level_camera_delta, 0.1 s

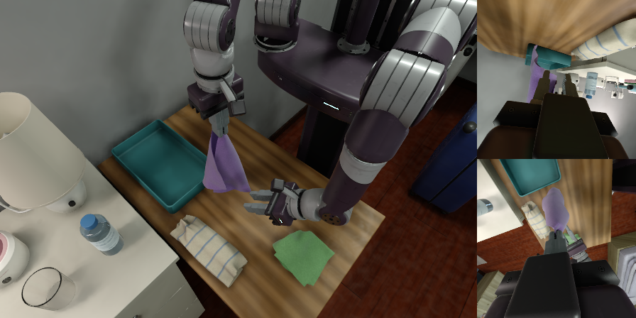R -48 449 419, 0 100 1, 79 -1 61, 2. L 25 660 355, -74 57 36, -43 0 -90, 28. Base. Camera 790, -2 80 60, 100 2 0

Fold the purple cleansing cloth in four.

R500500500500500500499 L500500500 B500500500
